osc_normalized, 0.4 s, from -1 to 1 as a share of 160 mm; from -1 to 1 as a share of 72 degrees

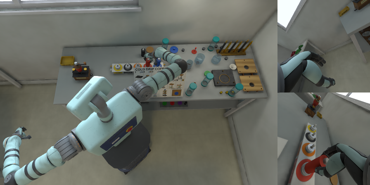R 307 -583 134, 2 -2 -100, 96 28 1, 31, tips 13 19 104, 18 62 105, 3 62 105. L 435 491 141, 0 0 -100, -99 13 0, 51, tips 13 -8 105, 18 -71 106, 4 -71 105. Base. Camera -284 33 1419, 30 -26 -92, -66 -75 -1

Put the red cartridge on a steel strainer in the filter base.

[-0.005, 0.001, -0.006, 0.000, 0.000, 0.000, 0.09, -0.013, -0.177, 0.051, 0.006, 0.131, 0.027, -0.004, 0.084, 0.023, -0.003, 0.002, 0.000, 0.000, 0.000, 0.000, -0.26, 0.000, 0.000, 0.000, 0.000, 0.000, 0.000, 0.000, 0.000, 0.000, 0.000, 0.000, 0.000]
